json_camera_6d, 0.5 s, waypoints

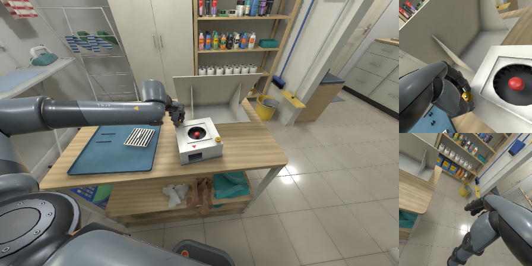R 488 4 193, 0 70 72, 25 -69 68, 96, tips 17 -13 122, 29 106 123, 6 107 125, -18 107 121. L -97 -51 618, 0 71 71, -30 67 -68, 19, tips 18 -28 124, 25 -64 124, 6 -64 125, -13 -40 64. Base. Head 15 45. Camera 512, 0 -70 -71
{"right": {"position": [0.488, 0.004, 0.193], "rotation": [-0.969, -0.175, 0.174, 0.247, -0.695, 0.676], "gripper": 0.096, "thumb": [0.017, -0.013, 0.122], "index": [0.029, 0.106, 0.123], "middle": [0.006, 0.107, 0.125], "ring": [-0.018, 0.107, 0.121]}, "left": {"position": [-0.097, -0.051, 0.618], "rotation": [0.955, 0.209, -0.210, -0.296, 0.675, -0.676], "gripper": 0.019, "thumb": [0.018, -0.028, 0.124], "index": [0.025, -0.064, 0.124], "middle": [0.006, -0.064, 0.125], "ring": [-0.013, -0.040, 0.064]}, "base": [0.000, 0.000, 0.000], "head": [0.254, 0.790]}

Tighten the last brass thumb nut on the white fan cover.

{"right": {"position": [0.488, 0.004, 0.194], "rotation": [-0.969, -0.175, 0.173, 0.247, -0.694, 0.676], "gripper": 0.096, "thumb": [0.017, -0.013, 0.122], "index": [0.029, 0.106, 0.124], "middle": [0.006, 0.107, 0.125], "ring": [-0.018, 0.107, 0.121]}, "left": {"position": [-0.096, -0.049, 0.619], "rotation": [1.000, -0.005, 0.002, 0.005, 0.710, -0.704], "gripper": 0.000, "thumb": [0.022, -0.059, 0.113], "index": [0.024, -0.052, 0.120], "middle": [0.006, -0.050, 0.118], "ring": [-0.013, -0.041, 0.060]}, "base": [0.000, 0.000, 0.000], "head": [0.255, 0.790]}
